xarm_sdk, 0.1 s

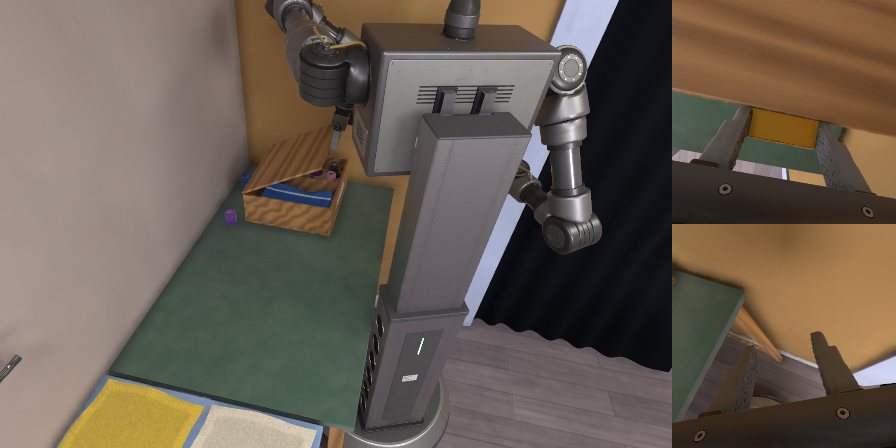R 340 -249 188, 69 13 -72, 20 -98 2, 50. L 435 155 283, 6 16 -99, 94 -35 0, 60. Base. Camera -757 387 969, 74 -16 -65, -16 -99 6
right.set_servo_cartesian([339.8, -248.8, 187.8, 178.7, -44.2, 12.5])
right.set_gripper_position(384)
left.set_servo_cartesian([435.4, 155.2, 283.2, 180.0, -9.7, 69.3])
left.set_gripper_position(463)
base.move(0.0, 0.0, 0.0)

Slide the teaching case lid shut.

right.set_servo_cartesian([340.5, -248.5, 187.7, 178.7, -44.2, 12.6])
left.set_servo_cartesian([432.4, 144.1, 257.1, 180.0, -8.8, 69.3])
left.set_gripper_position(432)
